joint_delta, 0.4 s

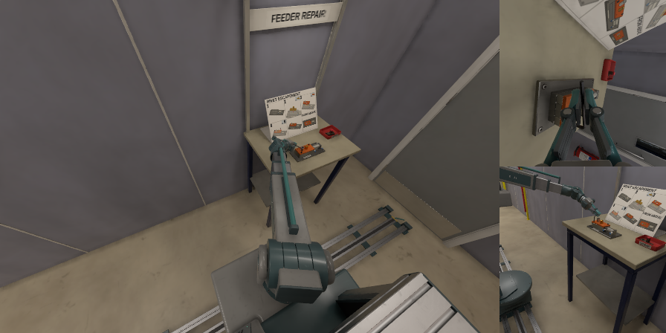R joints 29 77 68 68 -59 -42 -16, 626 -465 935, 30 -81 -50, 19 -46 87, 4. Torso joints 694. Base. Camera 24 139 1678, 58 -27 -77, -43 -90 0

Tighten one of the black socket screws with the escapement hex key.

R482513536536469304638496 B500500500
